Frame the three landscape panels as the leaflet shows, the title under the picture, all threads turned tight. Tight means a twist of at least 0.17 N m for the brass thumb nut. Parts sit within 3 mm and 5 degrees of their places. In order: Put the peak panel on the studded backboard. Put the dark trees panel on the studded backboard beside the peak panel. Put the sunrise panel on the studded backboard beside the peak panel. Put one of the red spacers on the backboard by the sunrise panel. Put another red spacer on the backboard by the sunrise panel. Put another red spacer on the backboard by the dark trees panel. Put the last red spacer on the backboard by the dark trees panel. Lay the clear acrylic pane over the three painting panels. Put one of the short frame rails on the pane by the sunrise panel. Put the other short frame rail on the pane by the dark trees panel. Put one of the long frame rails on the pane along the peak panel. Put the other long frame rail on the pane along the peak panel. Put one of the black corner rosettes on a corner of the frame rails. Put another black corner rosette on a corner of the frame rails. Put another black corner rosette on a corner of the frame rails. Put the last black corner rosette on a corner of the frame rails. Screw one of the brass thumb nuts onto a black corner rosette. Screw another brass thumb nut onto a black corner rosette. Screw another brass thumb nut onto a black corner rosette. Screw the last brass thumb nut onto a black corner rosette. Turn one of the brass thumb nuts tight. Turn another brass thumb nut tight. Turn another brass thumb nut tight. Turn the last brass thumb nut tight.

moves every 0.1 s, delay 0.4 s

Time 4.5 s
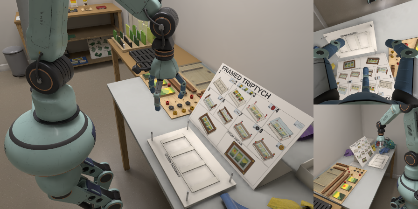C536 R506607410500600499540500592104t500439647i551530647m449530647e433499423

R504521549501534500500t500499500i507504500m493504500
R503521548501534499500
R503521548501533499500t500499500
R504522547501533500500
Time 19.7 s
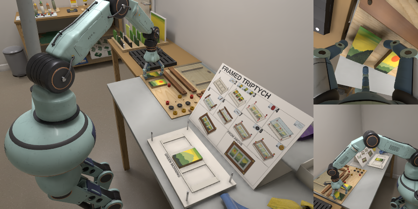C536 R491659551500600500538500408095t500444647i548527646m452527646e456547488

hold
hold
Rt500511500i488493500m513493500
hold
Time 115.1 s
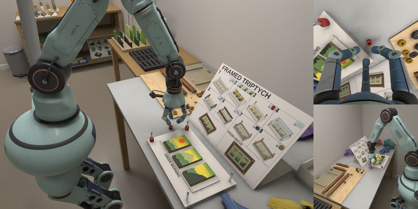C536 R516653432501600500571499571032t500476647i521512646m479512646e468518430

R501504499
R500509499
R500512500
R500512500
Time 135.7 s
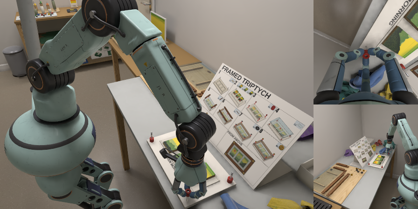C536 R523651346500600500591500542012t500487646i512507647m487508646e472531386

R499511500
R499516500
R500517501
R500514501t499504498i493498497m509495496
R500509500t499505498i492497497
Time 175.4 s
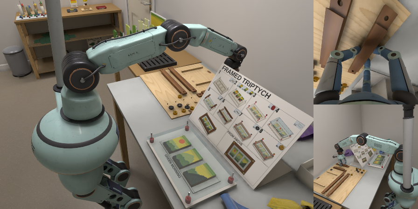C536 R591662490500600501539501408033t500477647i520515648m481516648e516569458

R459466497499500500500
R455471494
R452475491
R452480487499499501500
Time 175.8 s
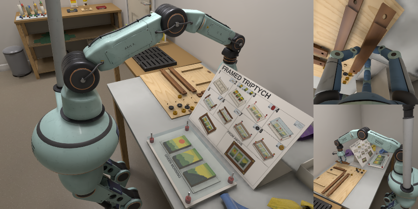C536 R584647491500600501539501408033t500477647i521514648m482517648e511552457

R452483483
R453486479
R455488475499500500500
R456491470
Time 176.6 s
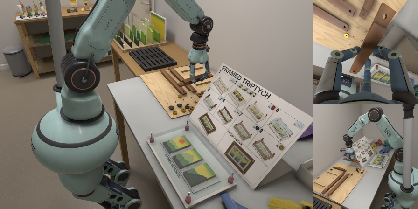C536 R544627479502600499540499408033t500477647i521514648m482517648e482513447

R474505454
R478508451499499500500
R482510451498499500500
R487513451
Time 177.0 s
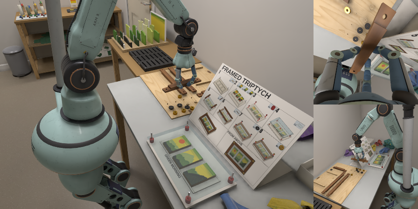C536 R527626463501600498540498408033t500477647i521514648m482517648e469504438

R491517452
R494523454
R497526460
R499526473
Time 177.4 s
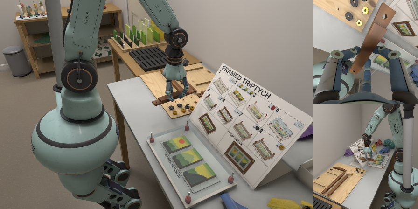C536 R517629442502600498541497409033t500477647i521514648m482517648e461500431

R501522486
R501513494498499500500
R501505498
hold
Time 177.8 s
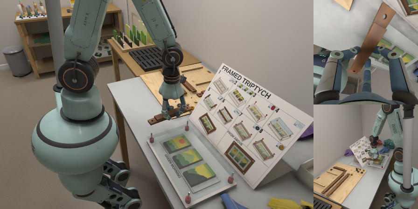C536 R513639422501600497541497409033t500477647i521514648m482517648e468502427

R500500500
hold
hold
R499501502499505499500
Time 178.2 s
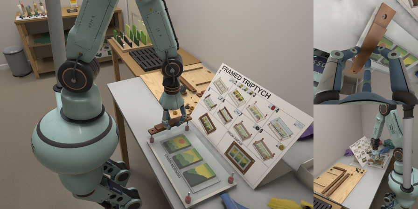C536 R514645418501600496541496409033t500477647i521514648m482517648e474505426

R498502503498509498500
R498503502498506498500
R500504501
R500505500
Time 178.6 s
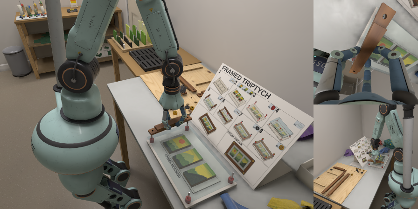C536 R514645418502600495541495409033t500477647i521514648m482517648e474505426

R500505500
R500506500
R500507500
R500507500
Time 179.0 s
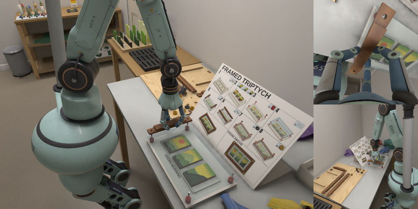C536 R513647419503600493534492406033t500477647i521514648m482517648e475505427

R500507500
R500505500
R500503500
hold
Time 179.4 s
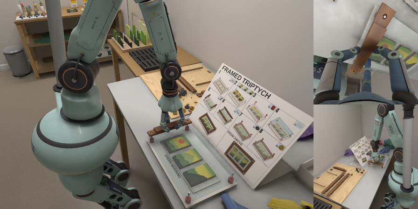C536 R513650419503600493534492406033t500477647i521514648m482517648e478507427

hold
hold
R500503500501500501500
R500507500
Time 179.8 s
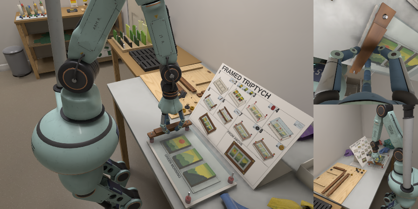C536 R513652419503600493534492406033t500477647i521514648m482517648e480508427

R500507499502500501500
R501505499503500501500
R500504499
R500503500501500501500
hold
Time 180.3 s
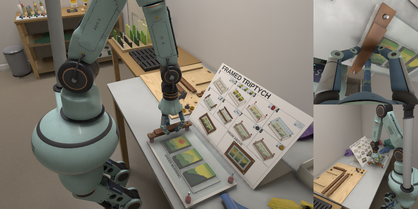C536 R513653419502600494534493406033t500477647i521514648m482518648e482509427

R500500500501500500500
hold
hold
Rt500501499i499498499m504494498
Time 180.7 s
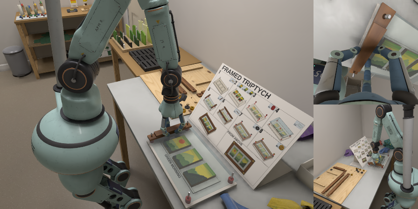C536 R513655419501600497534497406033t500478647i521514648m482518648e484511426

Rt500501500i500499500m501498500
Rt500499500i501500500m499501500
Rt500498500i502501500m497502500
Rt500496500i504502500m495503500
Rt500489499i510505499m487503499
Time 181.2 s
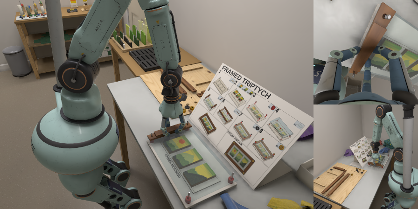C536 R513655419501600498534497406034t500476647i522514648m482517648e484511425

Rt500492499i509503499m490500499
Ri504501499m493498499
Ri500499499m498497499
hold
R500499500t500501500i499499500m500497500
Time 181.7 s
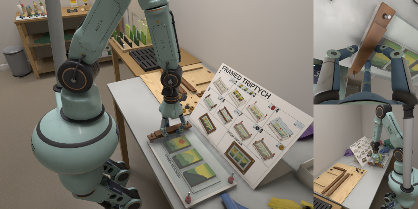C536 R513655419501600498534497406050t500468647i528518648m474520648e484511425

R500494500501500500500m500497500
R500488500m500497500
R499487500502500500500m500497500
R499490500
R500495500m500499500
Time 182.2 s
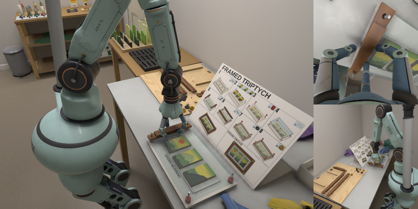C536 R513654419501600498534498406054t500466647i530517647m470519647e484511425

Rm500501500
hold
hold
R501492511t500499500m499501500
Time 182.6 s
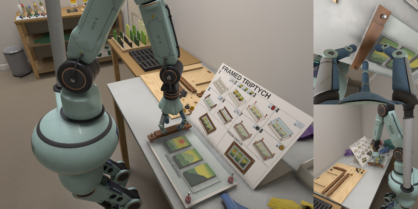C536 R513650419501600500534500406052t500466647i530517647m470516647e479508425

R503484524
R506484538
R510488548t500499500
R514491551501499501500
R517493551
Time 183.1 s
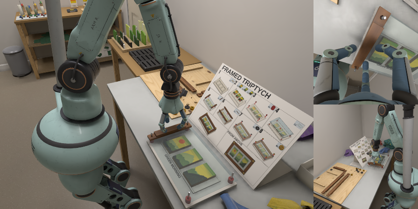C536 R513648420501600500534500406053t500466647i530517647m470517647e477507426

R520496551501499500500
R523497551
R526499548
R529500547501499500500
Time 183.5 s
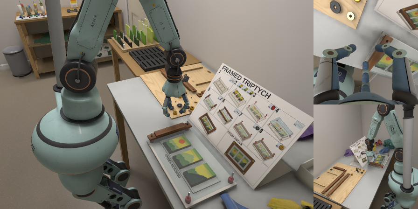C536 R517642440501600500534500406054t500465647i530517647m469517647e473505433

R532501545
R534502544
R536504542
R537505539501499500500
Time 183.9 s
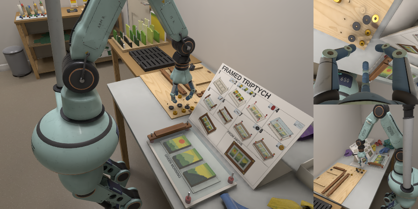C536 R527641461500600500535500406054t500465647i530517647m469517647e478510441

R539506536
R542507535500499499500
R544510532500499499500
R544513529
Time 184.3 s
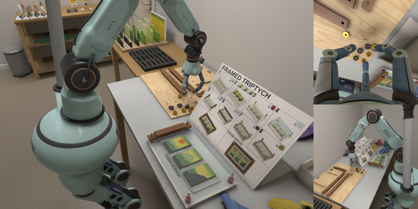C536 R542642481500600500536500407054t500465647i530517647m469517647e488519451

R543517524
R539519519501499499500
R528520513
R517518507
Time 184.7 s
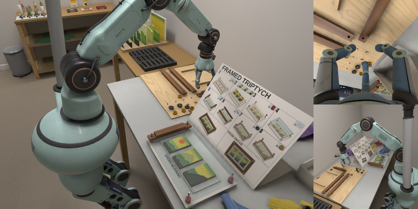C536 R560645496499600500537500407054t500465647i530517647m469517647e499535459

R508511502
R503504500
hold
hold
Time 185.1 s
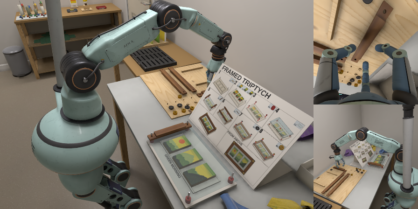C536 R576653505499600500538501408054t500465647i530517647m469517647e508555465

R500505499
R500510499
R500512500
R500512500
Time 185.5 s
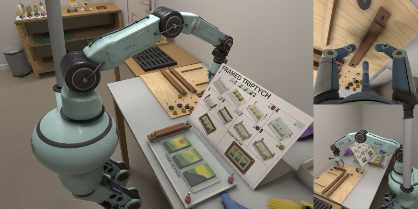C536 R578655506500600501538501408054t500465647i530517647m469517647e510559465

R500510500
R500506500
hold
hold
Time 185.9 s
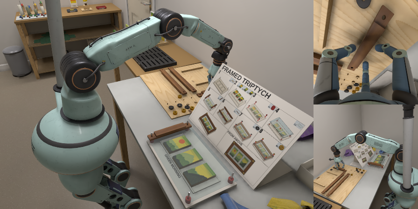C536 R578660506500600501538501408054t500465647i530517647m469517647e510561465

hold
Rt500513500i492495500m509495500
hold
Rt500511500i491495500m509495500
Rt500509499i492495499m508495499
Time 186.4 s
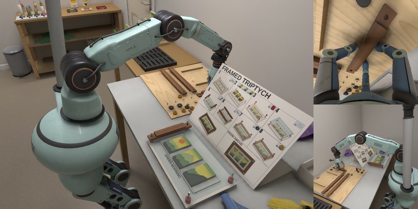C536 R578662506500600501538501408054t500465647i530517647m469517647e511563466

Rt500513497i491493498m509493498
Rt500517495i490491497m510491497
Rt500520493i490489496m510489496
Rt500521491i491486494m509486494
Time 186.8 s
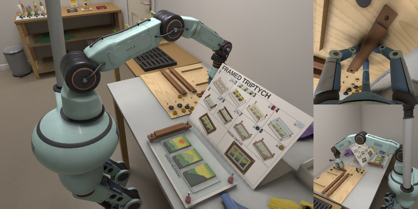C536 R578662506500600501538501408038t500474648i523515648m477515648e511563466

Rt500522489i493483494m507483494
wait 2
R489493495
R476485490
R463480486500499500500
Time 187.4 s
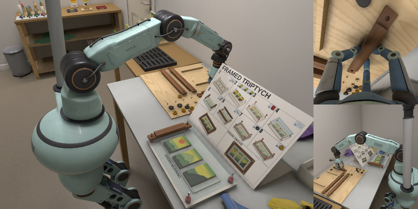C536 R578662506500600501538501408032t500477648i519515648m480515648e511562466

R455481483
R451482481
R452483480
R452484480500500501500
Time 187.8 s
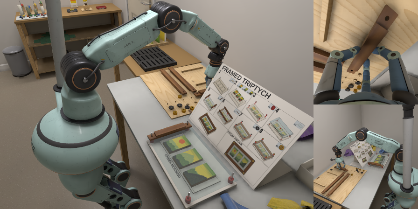C536 R572658503500600501538501408033t500476648i520514648m480514648e508554465

R451485479
R453486477
R454487476500500501500
R455488473
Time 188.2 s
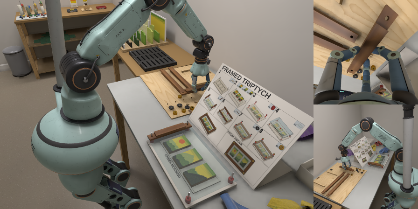C536 R550650494501600501539501408033t500476648i520514648m480514648e497533460

R456488469500499501500
R461489464
R467491458500500501500
R476492454
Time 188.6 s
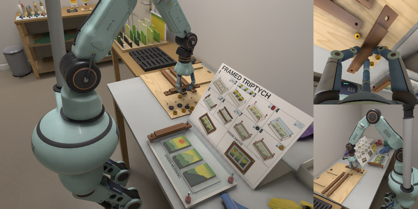C536 R529644484501600502539502408033t500476648i520514648m480514648e484517453

R484493450500500501500
R492494447
R499496446
R506497445
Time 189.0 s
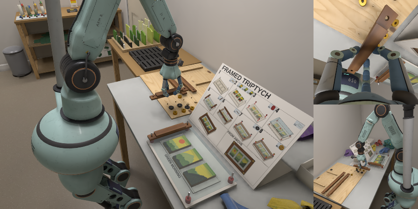C536 R513640467500600503540502408033t500476648i520514648m480514648e472507443

R510498446500499501500
R513498447
R516499447
R518499447
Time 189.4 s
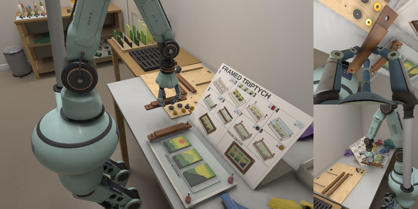C536 R510638444500600503540503408033t500476648i520514648m480514648e466502433

R519500447
R520501447
R520501448500500500500
R521501448
